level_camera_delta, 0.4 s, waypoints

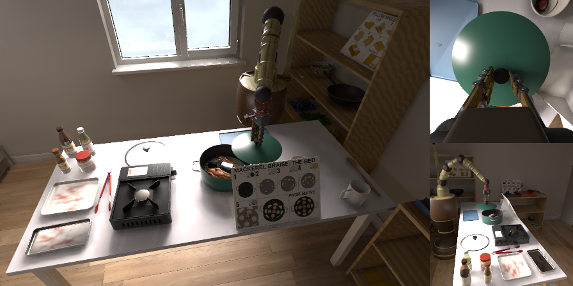R 229 831 1044, 1 100 0, 43 0 -90, 38. Base. Camera 1022, 0 63 77, 100 1 0

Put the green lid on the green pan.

R369499443500500501491 B500500500
